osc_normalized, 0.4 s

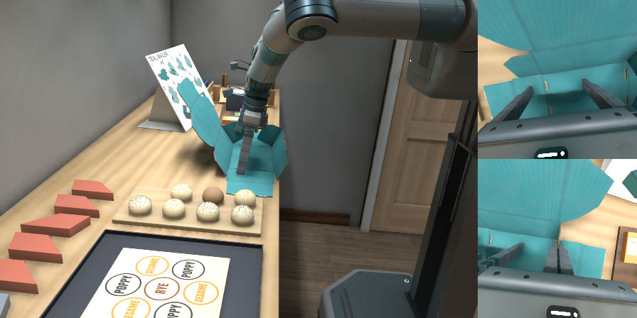R 639 -103 64, 26 0 -96, 2 -100 0, 3. L 616 75 16, 14 0 -99, -1 -100 0, 128. Base. Camera 581 1232 489, 4 -93 -37, -100 -6 5

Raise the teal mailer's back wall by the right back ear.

[-0.074, 0.003, -0.046, 0.020, -0.118, 0.001, 0.91, 0.000, 0.000, 0.000, 0.000, 0.000, 0.000, -1.00, 0.000, 0.000, 0.000]
